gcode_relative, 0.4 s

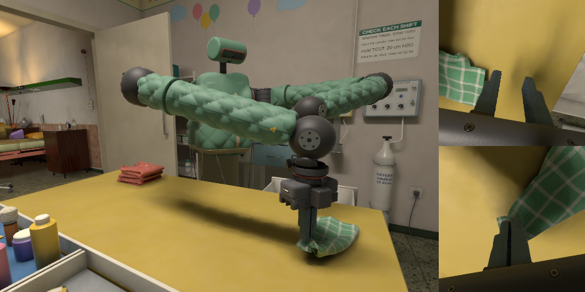R 938 -28 878, -1 0 -100, -13 99 0, 2. L 749 95 928, 0 0 -100, -78 63 0, 29. Base. Camera 1330 -298 1143, -97 20 -16, 21 98 -2

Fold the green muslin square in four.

T1 G91 G1 X1.3 Y-1.6 Z-1.6 A0.0 B0.0 C0.0 S0.0
T2 G91 G1 X1.7 Y-0.7 Z-0.2 A0.0 B0.0 C-0.4 S28.5
